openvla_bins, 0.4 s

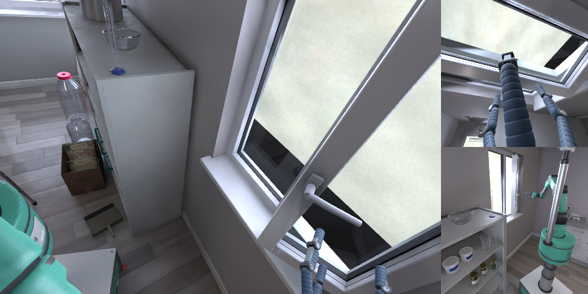R 224 209 400, 53 -51 68, 63 77 9, 109. Camera 1803, 18 -71 -68

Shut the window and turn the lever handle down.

134 121 136 128 128 128 138
